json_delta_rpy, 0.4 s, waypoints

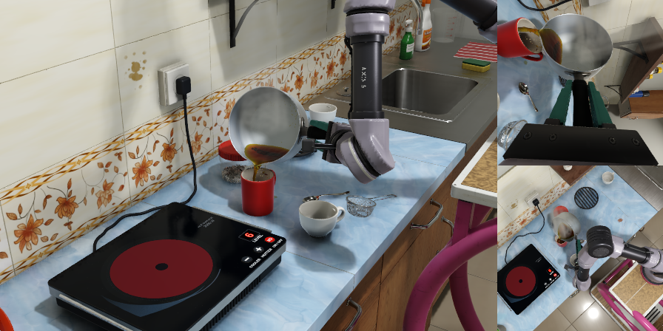R 657 129 215, 78 -60 -19, -1 -31 95, 30. Camera 66 1282 746, 50 -75 -43, -84 -55 -1

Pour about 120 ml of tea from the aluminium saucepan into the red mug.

{"arm": {"position": {"x": 0.0, "y": 2.3, "z": 0.7}, "rotation": {"roll": -1.8, "pitch": -1.5, "yaw": 0.0}, "grip": 0.00}}
